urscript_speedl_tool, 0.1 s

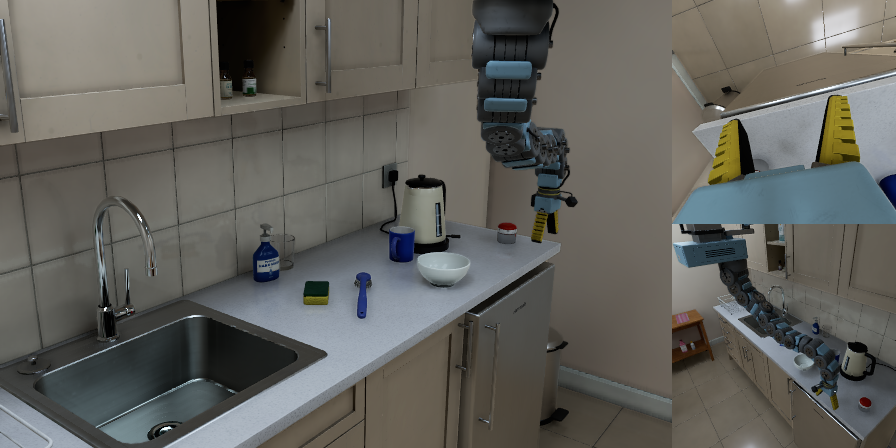R 639 645 2036, 0 100 0, -63 0 -78, 92. Base. Camera 1636, 0 28 96, 100 0 0

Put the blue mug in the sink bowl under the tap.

speedl(in_tool([-0.101, 0.097, -0.009, 0.02, -0.24, 0.27]), a=5)
rq_move(0)
set_base([0.000, 0.000, 0.00])
